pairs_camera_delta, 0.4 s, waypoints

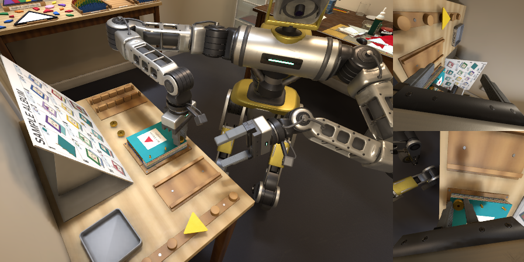R -52 23 728, -3 71 70, -52 59 -63, 25. L 68 55 580, -92 39 -3, -20 -55 -81, 110. Base. Camera 582, 4 -71 -70

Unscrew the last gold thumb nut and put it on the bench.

R: position x=+0 y=+0 z=+0 rotation rx=+0.2 ry=-4.6 rz=-4.5 grip=-25 | L: position x=+0 y=+0 z=+0 | base forward=+0 left=+0 turn_left=+0.0
